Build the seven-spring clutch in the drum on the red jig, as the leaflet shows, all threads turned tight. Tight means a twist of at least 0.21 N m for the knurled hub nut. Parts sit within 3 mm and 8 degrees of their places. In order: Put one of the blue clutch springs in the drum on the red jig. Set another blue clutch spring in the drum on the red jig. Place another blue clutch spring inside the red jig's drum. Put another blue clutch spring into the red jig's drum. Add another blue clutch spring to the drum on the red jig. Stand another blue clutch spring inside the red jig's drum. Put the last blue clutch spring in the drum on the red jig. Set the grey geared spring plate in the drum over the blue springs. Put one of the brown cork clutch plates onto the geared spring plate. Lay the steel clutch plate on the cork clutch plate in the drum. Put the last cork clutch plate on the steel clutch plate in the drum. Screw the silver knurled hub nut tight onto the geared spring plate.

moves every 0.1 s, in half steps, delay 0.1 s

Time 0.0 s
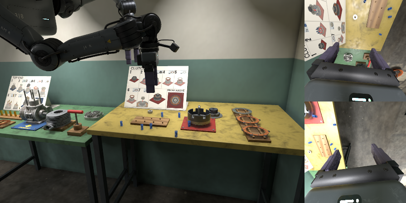C517 R499542426503600502490503401094e412507422 L469530542500600500467500406094e432418591

hold
B501502497
B504507489
B508513477
B512520465
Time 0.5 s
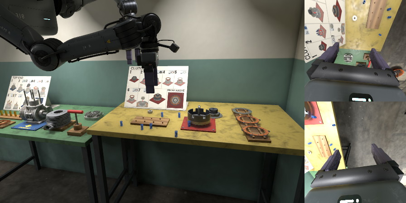C517 R499542424503600502488503401094e412507422 L472530541500600500465500406094e435418591

B516526455
B519531446
B522536439
B525539432
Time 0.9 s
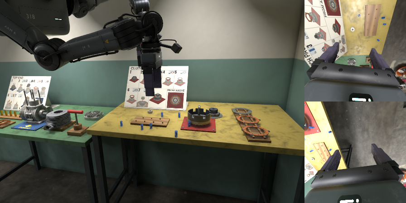C517 R501542413503600502473503404094e414507424 L491530533500600500452500412094e459418588

B527542427
B529543424
B529544423
B529544423
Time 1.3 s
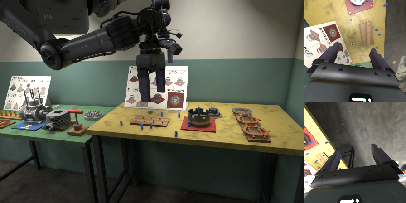C517 R501542397504600501452503412094e418507426 L517530515500600500433500425094e498418577

B527542425
B526540429
B524537435
B521533442
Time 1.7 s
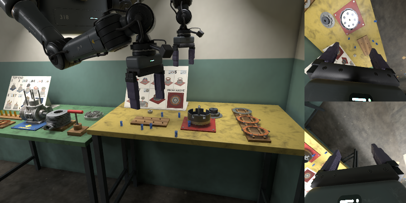C517 R496542380504600500434503425094e422507427 L539530492500600500418500442094e535418556

B518529450
B514523460
B510517471
B506511482
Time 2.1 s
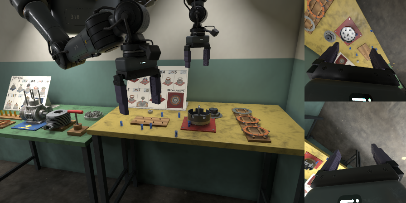C517 R492542370504600500424503435094e426507428 L550529475500600500411500454094e556418537

B503504492
hold
hold
hold
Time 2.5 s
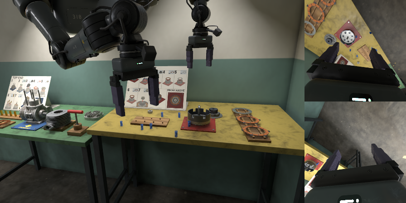C517 R491542369504600500422503437094e426507427 L551530472500600500410500456094e561418533

hold
hold
hold
L495498514500498500500
L489500531498494499460
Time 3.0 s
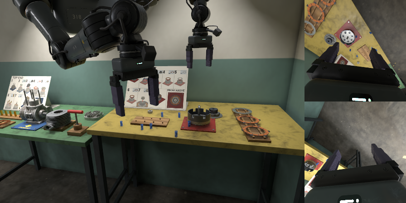C517 R491542369504600500422503437094e426507427 L551530472500600500410500456094e561418533

L481524550497490497460
L476552564495486496460
L476568567494484495500
L478572565494482495460
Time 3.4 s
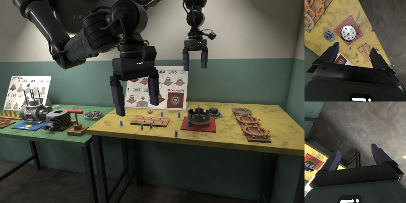C517 R491542369504600500422503437094e426507427 L548535482502600498413501450091e562424543

L479574561494480495460
L478576558494478495467
L478578555494478495500
L480580554492480493500
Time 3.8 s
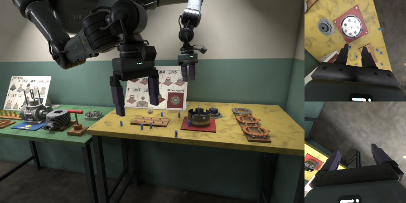C517 R491542369504600500422503437094e426507427 L544549494506600494421501439041e561441558

L482580554492480493500
L485582551494478495500
L485586545494480495500
L487588539494482495500
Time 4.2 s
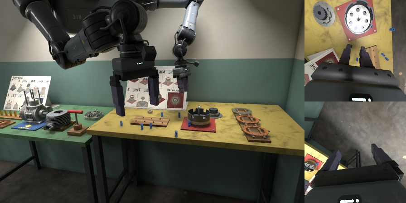C517 R491542369504600500422503437094e426507427 L539569507512599490433501426029e559448563

L491586532495484496500
L494580522495488496500
L496560510497494497500
L497538503
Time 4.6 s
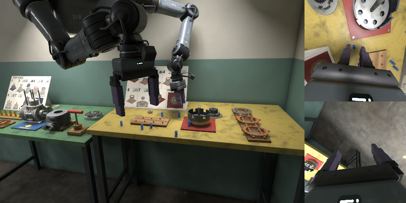C517 R491542369504600500422503437094e426507427 L537588514517598488442500418029e553465571

L501516498
L501504498
hold
hold
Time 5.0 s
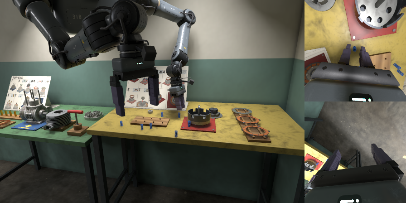C517 R491542369504600500422503437094e426507427 L536593515517598488443500418029e550470573

L500512500500498500500
L500526500
L497534500
L498536499
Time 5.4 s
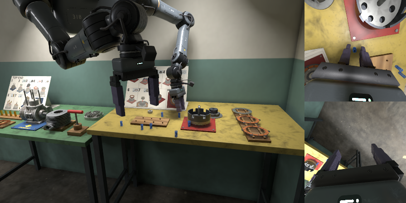C517 R491542369504600500422503437094e426507427 L536597515517598488444500417029e549473574

L498530499
L500520500
L500510500
hold
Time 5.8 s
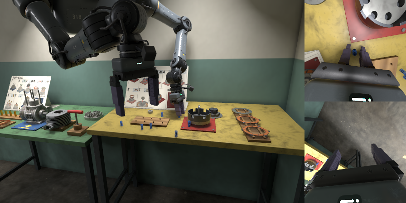C517 R491542369504600500422503437094e426507427 L536603515517598489444500417029e545479576

hold
L503500500500500500470
hold
hold
hold
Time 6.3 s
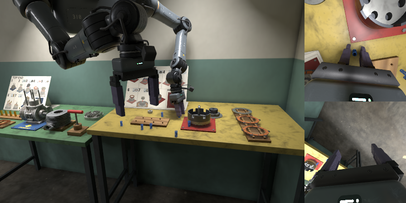C517 R491542369504600500422503437094e426507427 L536603515517598488444500417024e545480576

hold
hold
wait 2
L500478500500502500500
L503454497500506500500
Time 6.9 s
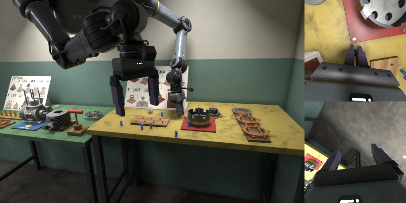C517 R491542369504600500422503437094e426507427 L536603515517598488444500417012e545480576

L516438482500512500500
L527432466500520500500
L541438450500526500500
L550452443500528500500
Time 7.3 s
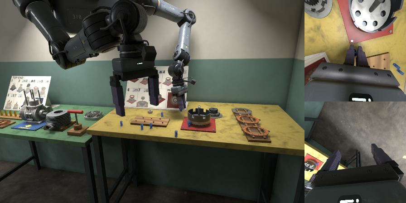C517 R491542369504600500422503437094e426507427 L539591511516598487436500423012e552468572

L554472438500526500500
L553490440500522500500
L537512455500516500500
L518530476500508500500
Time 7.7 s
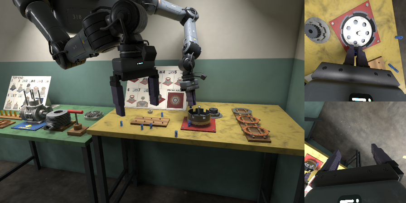C517 R491542369504600500422503437094e426507427 L550584499514598484424500435012e553469569

L505534491
L501526498
L502514501
hold
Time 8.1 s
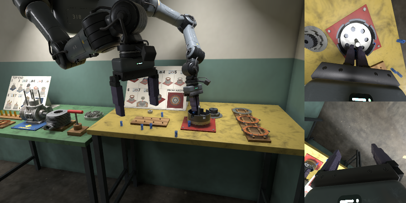C517 R491542369504600500422503437094e426507427 L553590495512598483420500440012e550478569

L500500500
hold
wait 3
L497508500
L496516502e489518504
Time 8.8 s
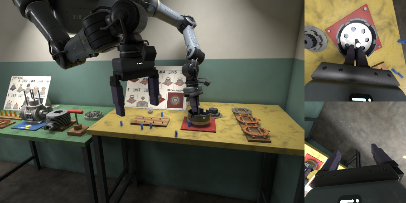C517 R491542369504600500422503437094e426507427 L553591495513598483420500440012e550478569

L497518500
L499516502
L501510498
L500504500
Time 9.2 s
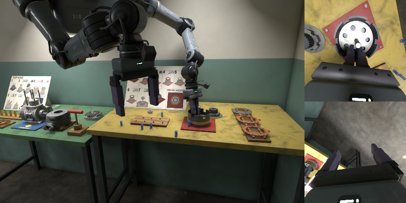C517 R491542369504600500422503437094e426507427 L553594495513598483420500440012e548482569

hold
hold
L500504500
L500510500
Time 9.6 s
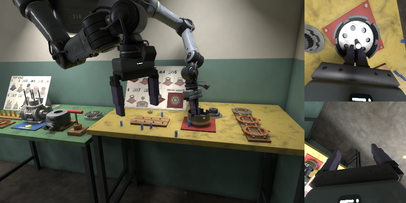C517 R491542369504600500422503437094e426507427 L553595495513598483420500440012e548482569

L500512500
L500510500500500500510
L500506500500500500505
hold
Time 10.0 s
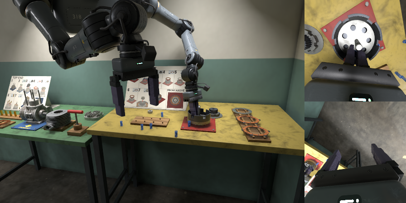C517 R491542369504600500422503437094e426507427 L553597495513598483420500440012e547484569

hold
hold
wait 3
L500476500
L500452500500498500500
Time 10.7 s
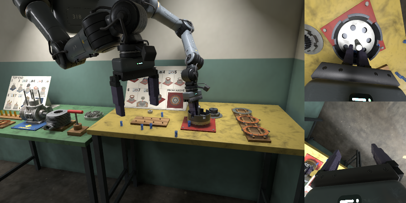C517 R491542369504600500422503437094e426507427 L553597495513598483420500440017e547484569

L500448497500490500500
L495460490500480503513
L489478485502472504500
L489490482500466503500
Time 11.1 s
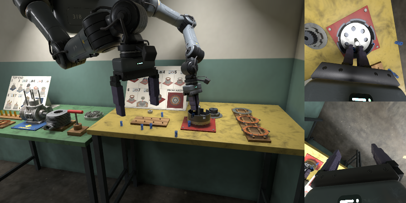C517 R491542369504600500422503437094e426507427 L552587494513598484425499434017e550478569

L488496484500464503500
L488498487500464503500
L489500485502464501500
L491500486503466503500
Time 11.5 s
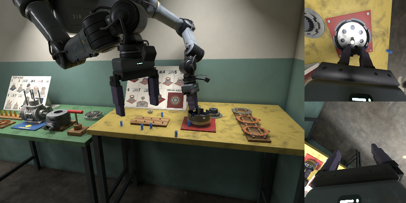C517 R491542369504600500422503437094e426507427 L550586491515598488445498416030e548484567

L491500486502466504500
L491502486500464503500
L491502486500464503500
L489502488500464503500
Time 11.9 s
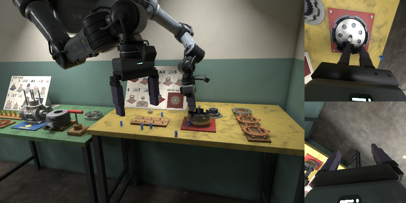C517 R491542369504600500422503437094e426507427 L548586488515599493470498405030e546492563

L491502489502466501500
L491504486502466504500
L489504485502464504500
L489502485500464503500e501518469
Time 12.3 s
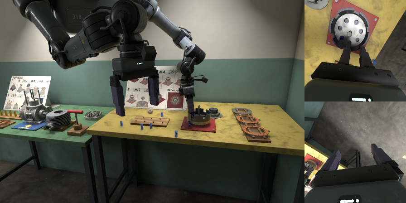C517 R491542369504600500422503437094e426507427 L545586485514599497496498400030e543499558

L488504487502466501500e511506469
L489504488502466501500e510504467
L489506485500464503500e509504468
L488508487502464504500e509504468
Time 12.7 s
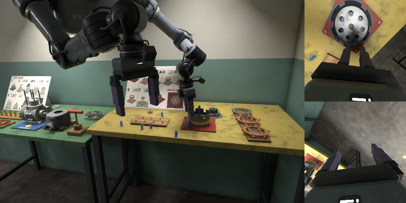C517 R491542369504600500422503437094e426507427 L543587482513599501523498403030e544502552

L488512487502466504500e506504468
L491516486500470503500e505502473
L494518492499480502500e504500483
L497518497500490500500e502500491
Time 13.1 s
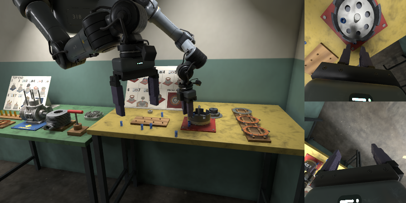C517 R491542369504600500422503437094e426507427 L541590479510599505547500412030e545503545

L500512500e501500496
L500504500
hold
hold
